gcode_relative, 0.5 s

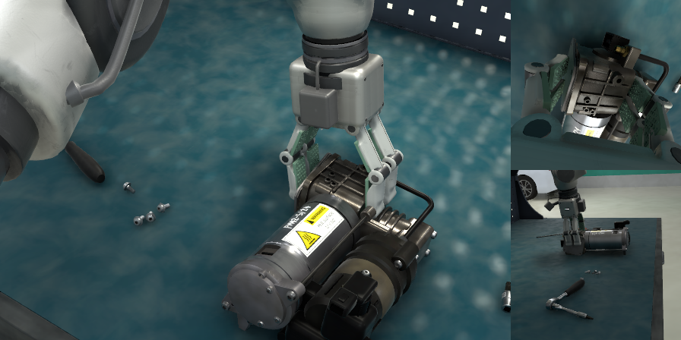R 703 497 64, 9 -17 -98, 71 -68 18, 77. Camera 475 -115 576, 17 78 -61, 98 -19 3

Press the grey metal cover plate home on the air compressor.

G91 G1 X-7.3 Y1.6 Z0.1 A0.3 B0.0 C1.5 S72.7
